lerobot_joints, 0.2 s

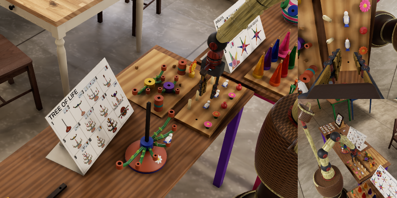R joints -14 4 42 105 2 29 93, 461 116 134, -1 2 -100, -98 -17 0, 36. Torso joints 272. Base. Camera -284 1311 1387, 49 -53 -69, -71 -71 4
{"j1.pos": -14.4, "j2.pos": 4.0, "j3.pos": 41.5, "j4.pos": 105.2, "j5.pos": 1.9, "j6.pos": 29.2, "j7.pos": 92.8, "grip.pos": 27, "t1.pos": 272.0, "forward.pos": 0.0, "left.pos": 0.0, "turn_left.pos": 0.0}

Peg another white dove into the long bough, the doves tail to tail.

{"j1.pos": -13.1, "j2.pos": 6.2, "j3.pos": 43.0, "j4.pos": 104.3, "j5.pos": 0.4, "j6.pos": 26.3, "j7.pos": 92.8, "grip.pos": 27, "t1.pos": 272.0, "forward.pos": 0.1, "left.pos": 0.0, "turn_left.pos": 0.0}
